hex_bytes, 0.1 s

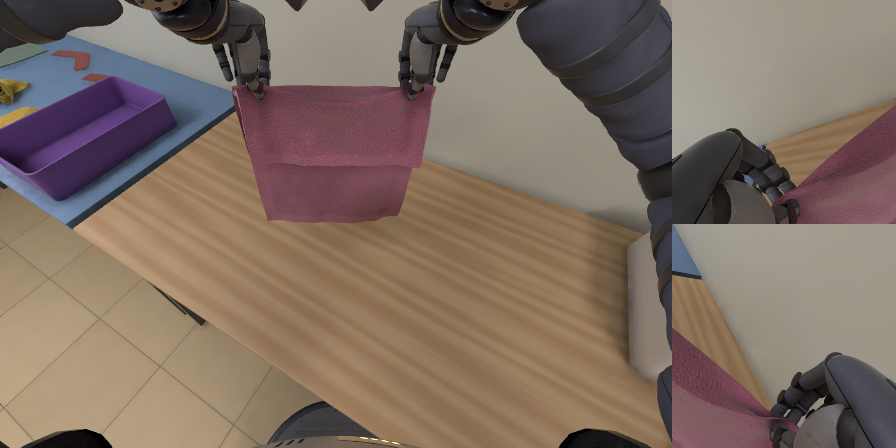R 108 223 411, 0 99 16, -8 -16 98, 3, tips 15 43 122, 21 61 125, 4 61 125, -13 57 122, -28 58 109. L -109 220 409, 0 98 17, -8 17 -98, 3, tips 16 -43 122, 19 -61 126, 3 -59 125, -13 -55 122, -28 -56 109. Base. Head 0 53. Camera 1451, 0 80 61, 100 0 0

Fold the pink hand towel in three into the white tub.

7FD81978A800800800FFF8008008008008008008008008008008008008008008007FF7E678D800800800FFF800800800800800800800800800800800800800800800800800800800800
